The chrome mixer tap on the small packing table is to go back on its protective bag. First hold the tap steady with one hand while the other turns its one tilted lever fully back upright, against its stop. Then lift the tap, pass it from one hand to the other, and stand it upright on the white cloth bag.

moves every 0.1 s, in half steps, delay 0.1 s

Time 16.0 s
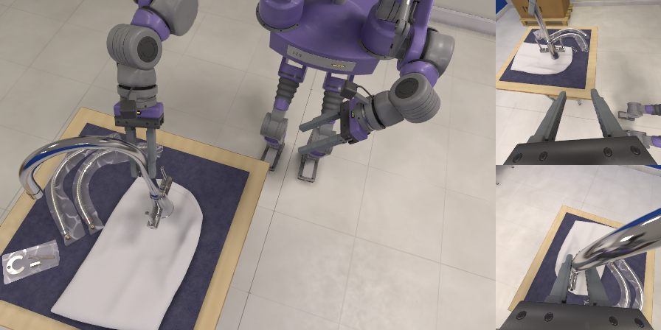C561 R457666332497581441400501507022e512610458 L539670359430571508511500599048e612595449

R497528502
R504522505501500502500
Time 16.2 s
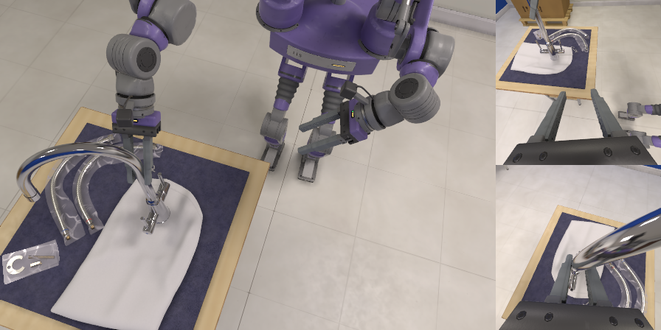C561 R455670331495581441400501509022e511611457 L539670359430571508511500599048e612595449

R502514503
R502506503
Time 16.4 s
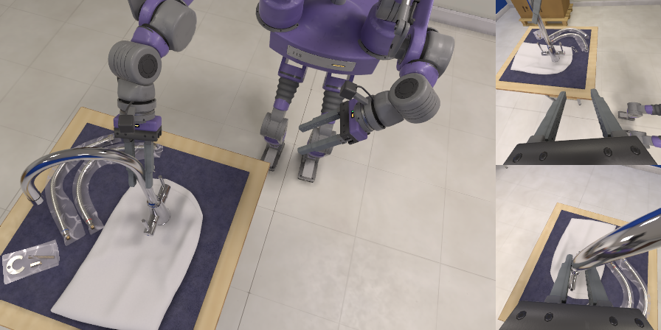C561 R456673331495581442400501509022e511612457 L539670359430571508511500599048e612595449

R501502504
hold
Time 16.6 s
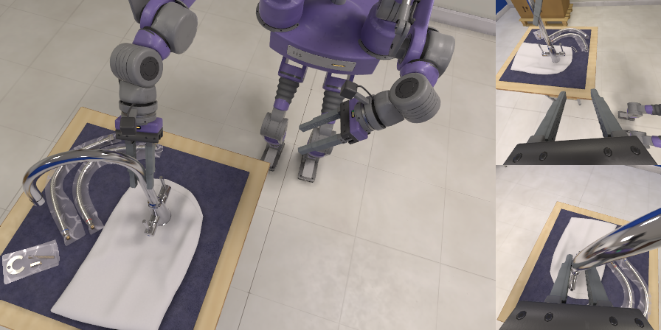C561 R456674331495581442400500509022e511612457 L540670359430571508511500599048e612595449

hold
hold
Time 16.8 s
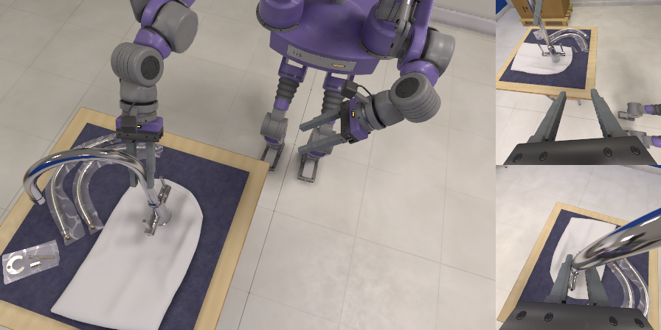C561 R456674331495581441400500509022e511611457 L540670359430571508511500599048e612595449

R500502500501500502540
hold
hold
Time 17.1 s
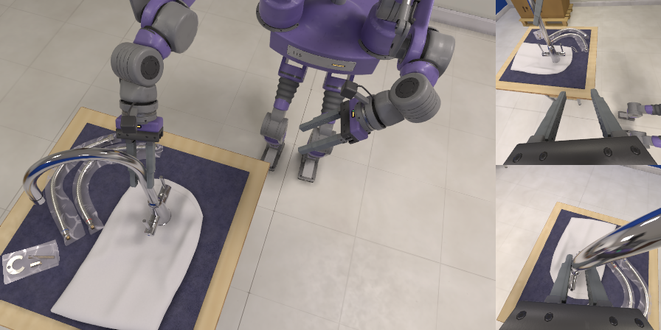C561 R456674331495581441400500509022e511611457 L540670359430571508511500599048e612595449

hold
hold
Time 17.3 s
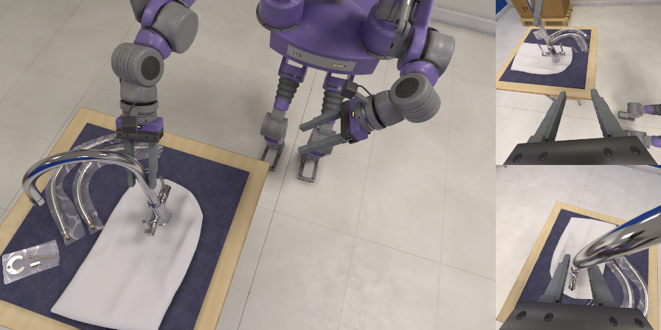C561 R456674331495581441400500509047e511611457 L540670359430571508511500599048e612595449

hold
hold
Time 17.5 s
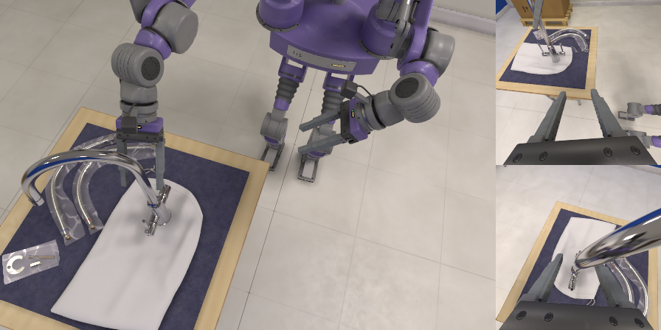C561 R456674331494581442400500509062e511611457 L540670359430571508511500599048e612595449

hold
R500498503
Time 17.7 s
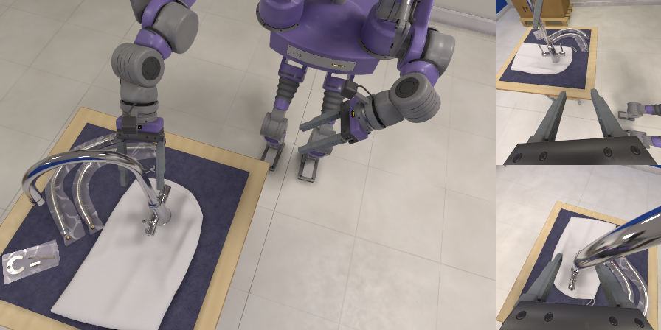C561 R456674331494581442400500509062e511611457 L540670359430571508511500599048e612595449

R500494510
R502486523
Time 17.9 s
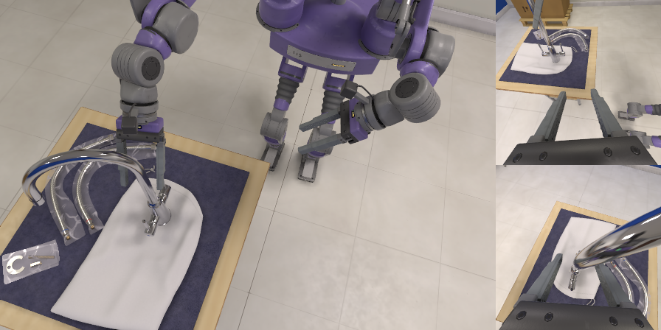C561 R456674331494581442400500509062e511611457 L540670359430571508511500599048e612595449

R505478536
R506472551
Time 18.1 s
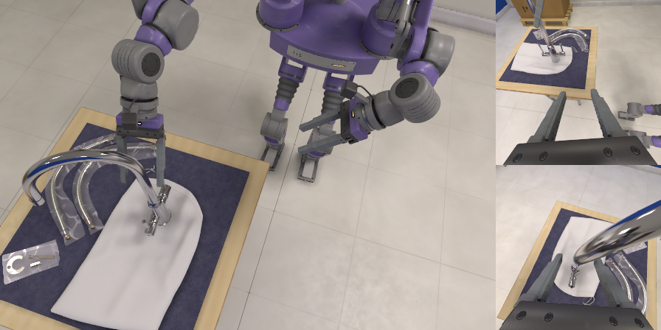C561 R456672334494581442400500509062e513608461 L540670359430571508511500599048e612595449

R508468564
R509466578
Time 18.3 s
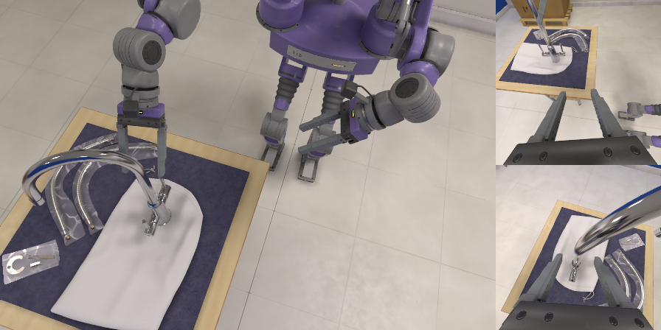C561 R456670339494581442400500509062e514606463 L540670359430571508511500599048e612595449

R510468590
R511472594
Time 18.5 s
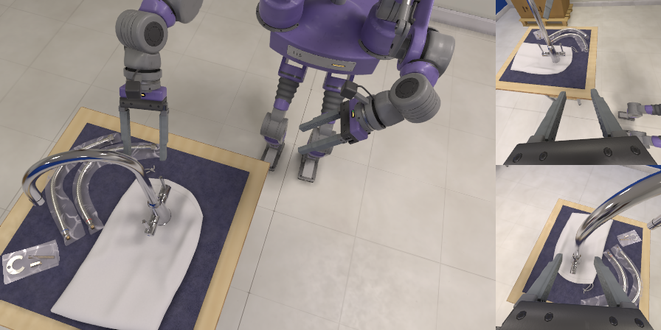C561 R457666347494581441400500509062e517600470 L540670359430571508511500599048e612595449

R509476596
R510482583
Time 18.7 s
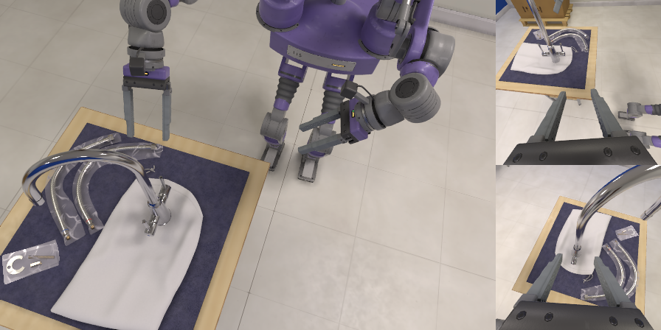C561 R458663357494581441400500509062e521596478 L540670359430571508511500599048e612595449

R507488560
R504492535
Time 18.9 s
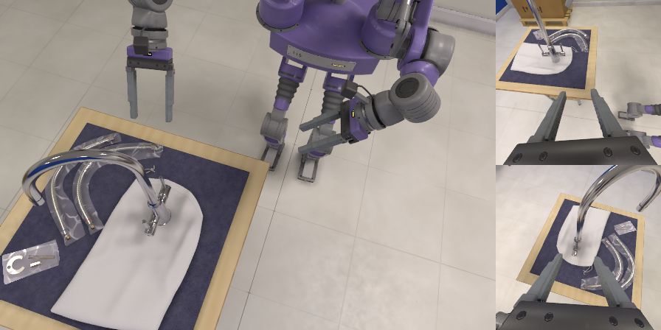C561 R459661368494581441400500509062e527592486 L540670360430571508511500599048e612595449

R501498514
R500500503
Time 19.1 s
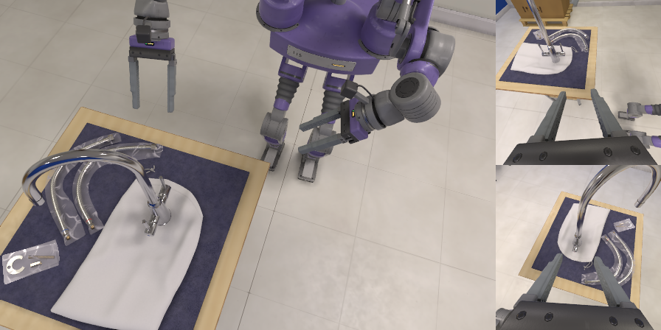C561 R459660371494581441400500509062e527591487 L540670359430571508511500599048e612595449

R500500500
hold
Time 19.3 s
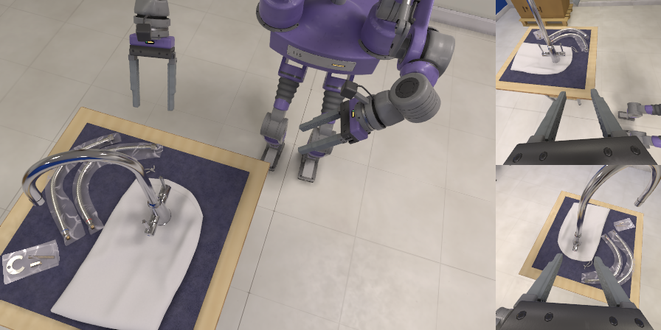C561 R459660371494581441400500509062e527591487 L540670359430571508511500599048e612595449

hold
hold
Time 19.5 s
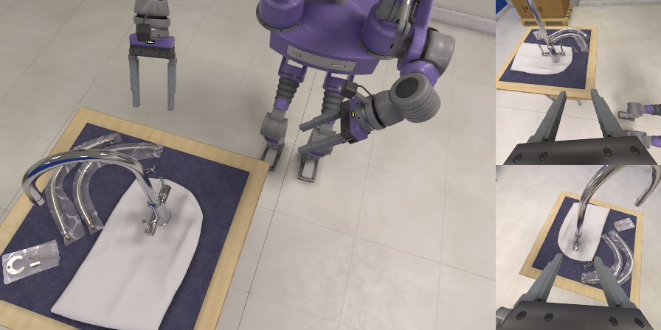C561 R459660371494581442400500509062e527591487 L540670359430571508511500599048e612595449

hold
hold
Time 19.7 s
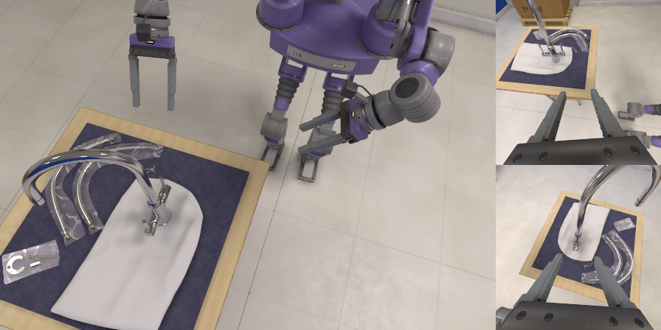C561 R459660371494581442400500509062e527591487 L540670359430571508511500599048e612595449

hold
hold
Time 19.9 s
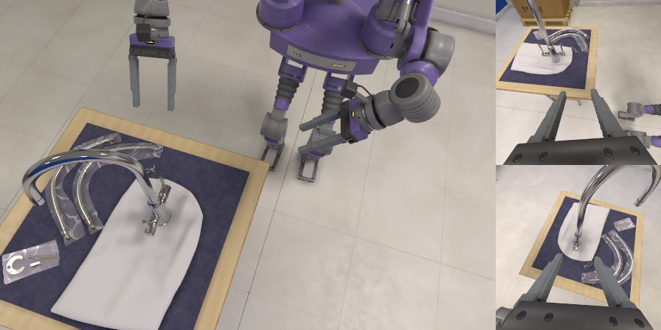C561 R459660371494581442400500509062e527591487 L540670359430571508511500599048e612595449

done
